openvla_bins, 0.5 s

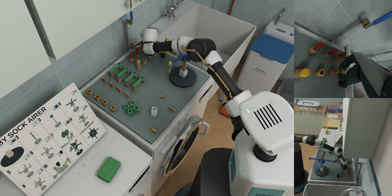R 18 -284 1450, 28 50 82, -36 -73 58, 10, tips 15 34 124, 24 58 125, 7 60 125, -10 40 65, -21 39 59. Base. Camera 1901, 0 -62 -79

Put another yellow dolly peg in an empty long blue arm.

129 112 108 128 128 128 0 128 128 128 128 127 128 127 127 128 128 128 125 129 129 125 128 128 128
